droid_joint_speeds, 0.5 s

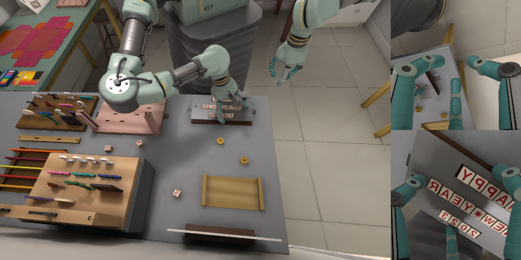R joints 75 38 -97 134 -146 90 14, 362 -85 37, 13 22 -97, -50 -83 -26, 116, tips 0 -58 150, 64 25 147, -66 26 147. L joints 92 34 -98 127 -125 101 137, 380 120 109, 0 0 -100, 25 97 0, 39, tips 0 27 147, 24 -13 147, -23 -14 147. Torso joints 349. Base. Camera 719 -359 640, -47 16 -87, 43 90 -7

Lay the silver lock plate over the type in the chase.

[0.05, 0.05, 0.07, 0.07, 0.07, 0.00, 0.00, 0.00, 0.000, -0.039, -0.007, 0.054, 0.040, -0.007, -0.052, 0.039, -0.007, 0.00, 0.00, 0.00, 0.00, 0.00, 0.00, 0.00, 0.73, 0.000, 0.000, 0.000, 0.000, 0.000, 0.000, 0.000, 0.000, 0.000, 0.000, 0.000, 0.000, 0.000]
